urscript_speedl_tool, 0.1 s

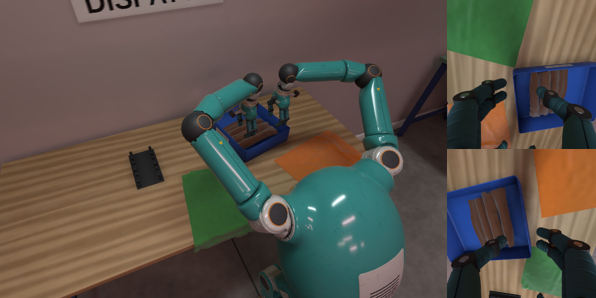R 232 763 918, -5 99 11, 45 12 -88, 48, tips 0 -33 145, 12 32 147, -12 32 147. L 94 760 845, -5 99 10, -46 -12 88, 48, tips 0 33 145, 12 -32 147, -12 -32 147. Base. Camera 977, 1 72 69, 100 -1 0

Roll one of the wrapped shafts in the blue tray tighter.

speedl(in_tool([0.020, -0.082, 0.034, -0.01, -0.01, -0.12]), a=5) # right
rq_move(157) # right
set_thumb([0.000, 0.000, 0.000]) # right
set_index([0.000, 0.000, 0.000]) # right
set_middle([0.000, 0.000, 0.000]) # right
speedl(in_tool([-0.042, 0.062, 0.025, 0.03, 0.01, -0.11]), a=5) # left
rq_move(156) # left
set_thumb([0.000, 0.000, 0.000]) # left
set_index([0.000, 0.000, 0.000]) # left
set_middle([0.000, 0.000, 0.000]) # left
set_base([0.000, 0.000, 0.00])
